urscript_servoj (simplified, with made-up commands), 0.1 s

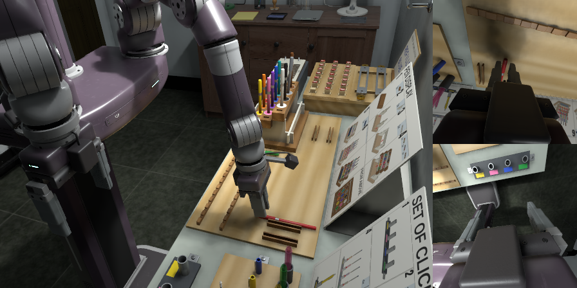R joints 39 -1 20 132 0 29 -39, 251 -343 1094, 0 0 -100, 0 -100 0, 94. L joints -32 54 34 72 -22 14 -127, 450 -31 843, 16 1 -99, 0 100 1, 18. Torso joints 817. Base. Camera 612 -634 1459, -33 76 -56, 93 35 -8
right: servoj([0.6773, -0.0172, 0.3496, 2.3026, -0.0008, 0.5068, -0.6771])
right: rq_move(0)
left: servoj([-0.5573, 0.9413, 0.5923, 1.2506, -0.3919, 0.2374, -2.2133])
left: rq_move(207)
set_torso([0.817])
set_base([0.000, 0.000, 0.0000])

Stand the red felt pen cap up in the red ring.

right: servoj([0.6769, -0.0160, 0.3496, 2.3014, -0.0009, 0.5072, -0.6766])
left: servoj([-0.5573, 0.9498, 0.5933, 1.2436, -0.3953, 0.2354, -2.2097])
set_base([0.000, 0.000, -0.0003])
